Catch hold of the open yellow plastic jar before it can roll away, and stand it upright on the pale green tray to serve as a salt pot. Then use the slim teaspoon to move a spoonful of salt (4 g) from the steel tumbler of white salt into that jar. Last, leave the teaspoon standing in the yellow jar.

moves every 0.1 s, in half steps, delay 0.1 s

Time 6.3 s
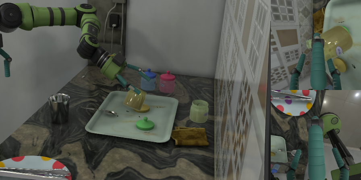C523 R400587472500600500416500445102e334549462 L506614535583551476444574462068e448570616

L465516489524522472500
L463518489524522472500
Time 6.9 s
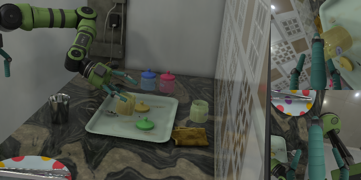C523 R400587472500600500416500445102e334549462 L496618532588535468460591491068e448573616

L465518489523522474500
L475514493516516483500
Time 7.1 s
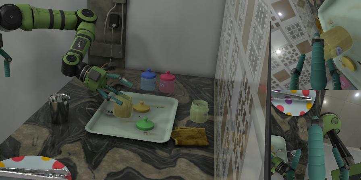C523 R400587472500600500416500445102e334549462 L492620530588529463470595503068e448576616

hold
hold
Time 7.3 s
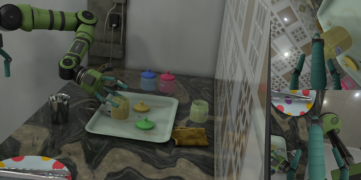C523 R400587472500600500416500445102e334549462 L490621530588526460475597509068e448577616

hold
hold
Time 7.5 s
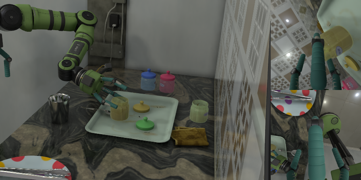C523 R400587472500600500416500445102e334549462 L490621530588526460476597509068e448577616

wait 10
L500518498
L502534498
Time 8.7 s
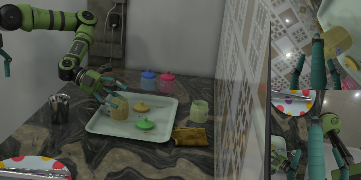C523 R400587472500600500416500445102e334549462 L490621530588526460476597509068e448577615

L500540500502500500500
L500530500
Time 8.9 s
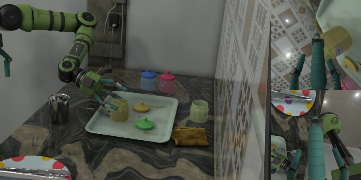C523 R400587472500600500416500445102e334549462 L490625530588526460476597509068e448580615

L500518500
hold
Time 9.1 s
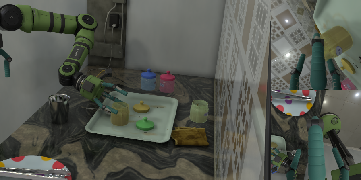C523 R400587472500600500416500445102e334549462 L490627530588526460476597510068e447581615

hold
hold
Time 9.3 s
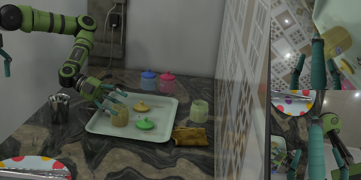C523 R400587472500600500416500445102e334549462 L490628530588526460476597510068e447582615

hold
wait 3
L500500500500500500527
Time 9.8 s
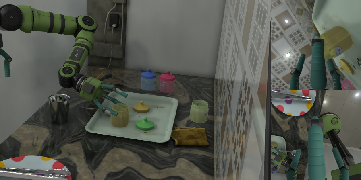C523 R400587472500600500416500445102e334549462 L490628530588526460476596510068e447582615

hold
hold
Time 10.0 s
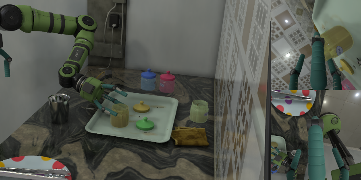C523 R400587472500600500416500445102e334549462 L490628530588526460476596510090e447582615

hold
hold
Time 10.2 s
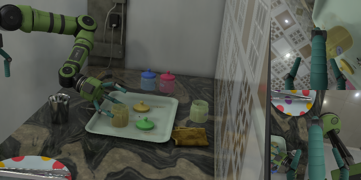C523 R400587472500600500416500445102e334549462 L490628530588526460476596510095e447582615

hold
L495462503499498504500
L491428504498496508495
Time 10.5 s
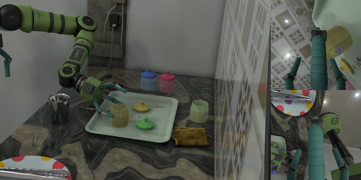C523 R400587472500600500416500445102e334549462 L490627530588527460475596510095e447581615

L493410507499492514500
L493426507500490520485
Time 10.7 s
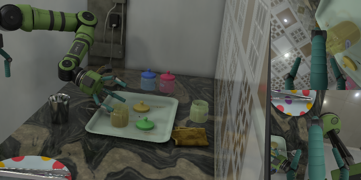C523 R400587472500600500416500445102e334549462 L489620530588529461473596509092e448577615

L498452510501486529500
L502474511501482535488
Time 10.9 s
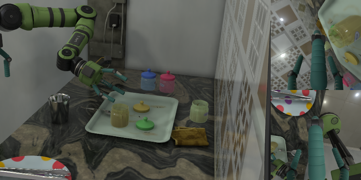C523 R400587472500600500416500445102e334549462 L489614531587534464466594508080e448572616

L504488513501480539500
L501494515500480541491
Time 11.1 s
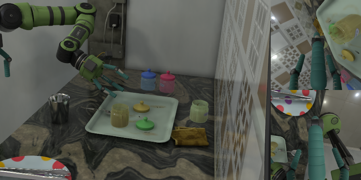C523 R400587472500600500416500445102e334549462 L489612532583547471453588505070e448569617

L491500517498480542500
L482506519500480543493
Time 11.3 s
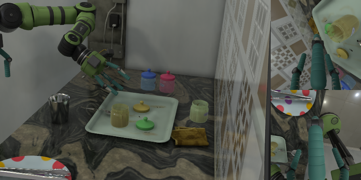C523 R400587472500600500416500445102e334549462 L489611534578557475442581502062e448568617

L471516525500480541500
L462526529500480541495
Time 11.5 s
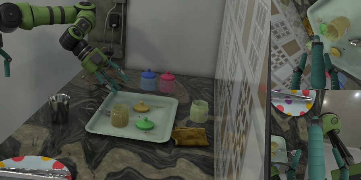C523 R400587472500600500416500445102e334549462 L487612535574564479434575498056e448567617

L450536535500478541500
L442540538500478543496
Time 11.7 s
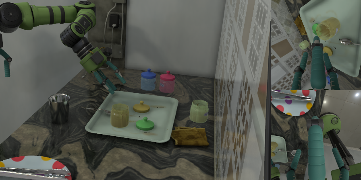C523 R400587472500600500416500445102e334549462 L484615538566573483425566494051e448567617

L434546538500480543500
L431546540500480541495
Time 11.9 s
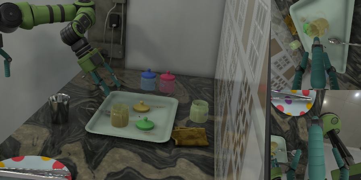C523 R400587472500600500416500445102e334549462 L477619542555583488416553487047e447563618

L429548541500480541500
L431548542500480543496
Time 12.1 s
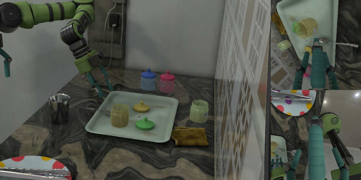C523 R400587472500600500416500445102e334549462 L472622544547587490413546483042e446562619

L431548542500480543500
L434546538500480541500
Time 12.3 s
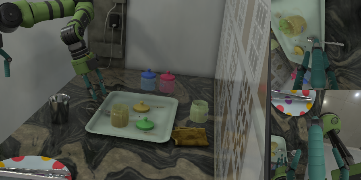C523 R400587472500600500416500445102e334549462 L466627548536593493409534478038e445559620

L454530526501486529500
L477514512
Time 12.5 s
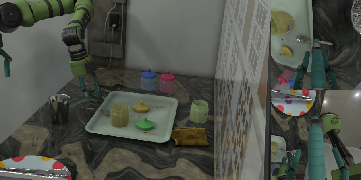C523 R400587472500600500416500445102e334549462 L459631552523597495407521471038e443555622

hold
hold
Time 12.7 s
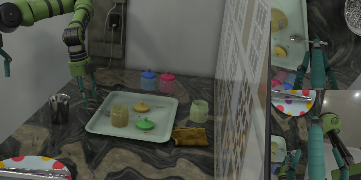C523 R400587472500600500416500445102e334549462 L458632552522597495406519470038e443555622

hold
L498522502
L495542503
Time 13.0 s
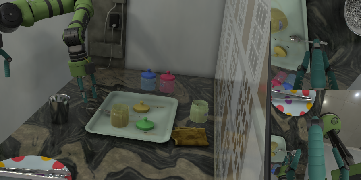C523 R400587472500600500416500445102e334549462 L458632552522597495406519471038e443555622

L495552503
L498544502
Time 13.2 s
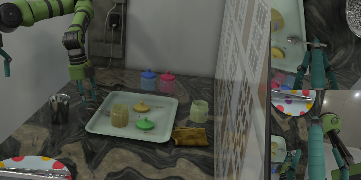C523 R400587472500600500416500445102e334549462 L458636553522598495406519471038e444556621

L498536500
L500528500
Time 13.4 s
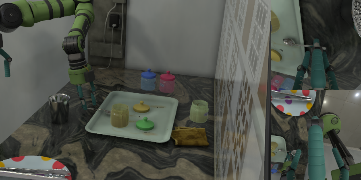C523 R400587472500600500416500445102e334549462 L458641553522598495406519471038e445559620

L500518500
L500508500
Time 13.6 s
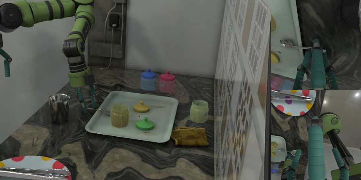C523 R400587472500600500416500445102e334549462 L458643553522598495406519471038e445560620

hold
hold
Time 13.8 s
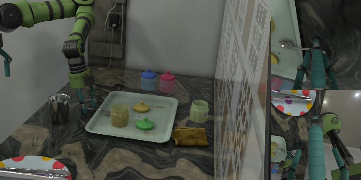C523 R400587472500600500416500445102e334549462 L458643553522598495406519471038e445560620

L500500500500500500462
hold
hold
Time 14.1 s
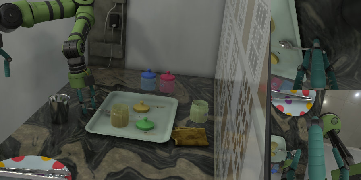C523 R400587472500600500416500445102e334549462 L458643553522597495406519471029e445560620

hold
hold
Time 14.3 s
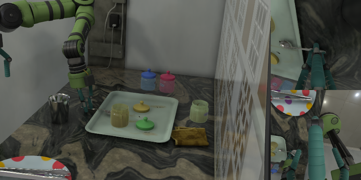C523 R400587472500600500416500445102e334549462 L458643553522598495406519471014e445560620

hold
R500498500 L500498500
R500490500e500490500 L500490500e500492502
R500478500e500478500 L500476500e500480502
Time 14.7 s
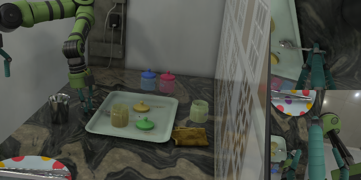C523 R400587472500600500416500445102e334549462 L458643553522598495406519471014e445560620

R500462500e500462500 L500462500e500464500
R500452500e500452500 L498452502e500454500
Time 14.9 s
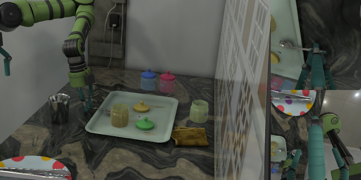C523 R400585472500600500416500445102e334546462 L458640553522597495406519471014e445557620

R500440500e500444502 L500442502e500444502
R500434500e502440502 L500436500e498440502
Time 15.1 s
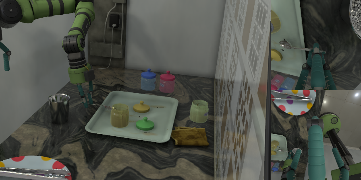C523 R400581472500600500416500445102e334544462 L458637553522598495406519471014e445555620

R500438500e500442502 L500438500e498442502
R500446500e500446500 L500444500e500446500
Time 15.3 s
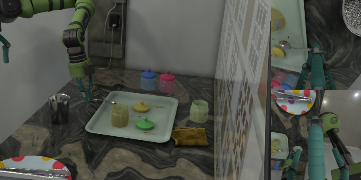C523 R400576472500600500416500445102e334538463 L458631553522597495406519471014e445549621

R500450500e500448500 L500448500e500448500
R500448500e500448500 L500448500e500448500
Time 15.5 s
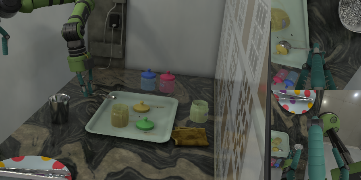C523 R400569472500600500416500445102e334531463 L458625553522598495406519471014e445542621

R500448500e500448500 L500448500e500448500
R500448500e500448500 L500448500e500448500
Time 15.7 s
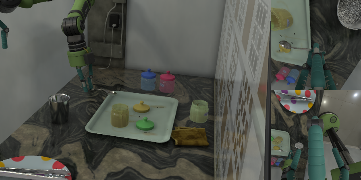C523 R400565472500600500416500445102e334526463 L458620553522598495406519471014e445537621

R500448500e500448500 L500448500e500448500
R500452500e500450500 L500452500e500450500
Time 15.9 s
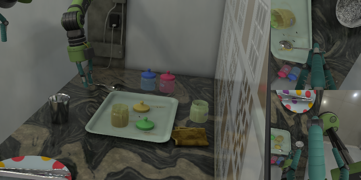C523 R400560472500600500416500445102e334522463 L458616553522598495406519471014e445533621

R500452500e500452500 L500452500e500452500
R500452500e500452500 L500454500e500452500
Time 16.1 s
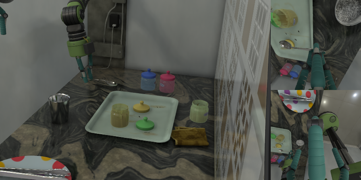C523 R400556472500600500416500445102e334517463 L458611553522598495406519471014e445528621

R500452500e500452498 L500452500e500452500
R500450500e500450498 L500450500e500450500
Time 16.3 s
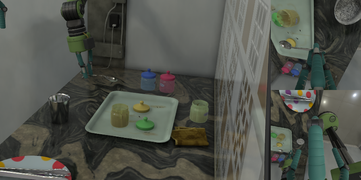C523 R400552472500600500416500445102e334515463 L458608553522598495406519471014e445526621

R498446500e500448500 L500446500e500446500
R498450500e498450500 L500450500e500450500
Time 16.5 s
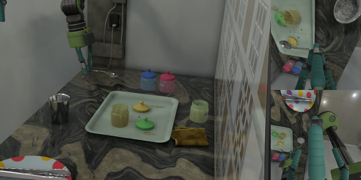C523 R400548472500600500416500445102e334511463 L458604553522598495406519471014e445522621

R500456500e498454500 L500456500e500454498
R500466500e498460498 L500466500e502462498
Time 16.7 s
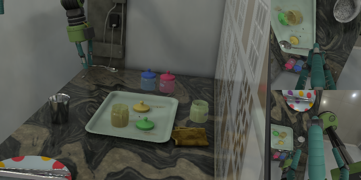C523 R400543472500600500416500445102e334506463 L458599553522598495406519471014e445517621

R500478500e499472496 L502476500e502472498
R500490500 L500490500e502484500
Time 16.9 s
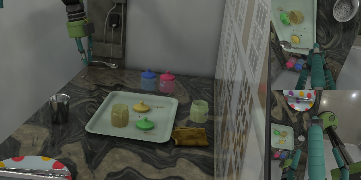C523 R400539472500600500416500445102e334501462 L458595553522598495406519471014e445512620

hold
hold
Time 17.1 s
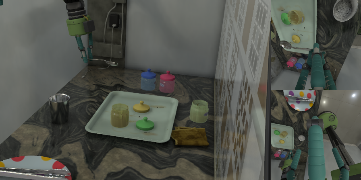C523 R400539472500600500416500445102e334500462 L458594553522598495406519471014e445512620

hold
L500498500
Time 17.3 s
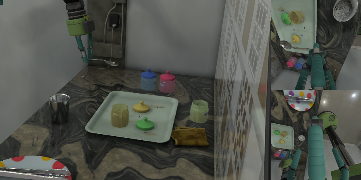C523 R400539472500600500416500445102e334500462 L458595553522598495406519471014e445512620

hold
L498498498498494502500
L493502493494482509500
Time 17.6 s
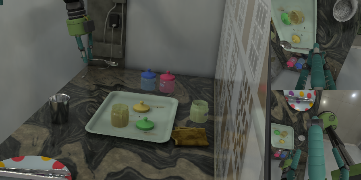C523 R400539472500600500416500445102e334500462 L458594553521598495407519470014e445512620

L489504486489472516500
L485504481486466522500
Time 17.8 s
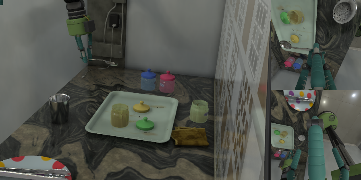C523 R400539472500600500416500445102e334500462 L457595552519598494408516465014e445512620

L485504481484464521500
L485504483485462524500
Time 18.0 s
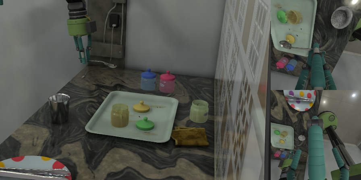C523 R400539472500600500416500445102e334500462 L456595550513599491411508454014e445512620

L483504482485462524500
L483502480485462524500
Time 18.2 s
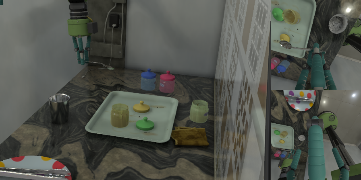C523 R400539472500600500416500445102e334500462 L454596549507599488417499444014e445512620

L482504478484462521500
L482504476484462521500
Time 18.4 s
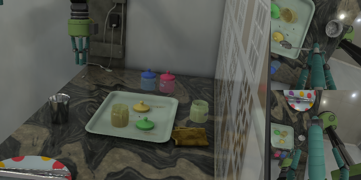C523 R400539472500600500416500445102e334500462 L452596547501599483427489433014e445512620

L480504476486464522500
L479502473486464522500
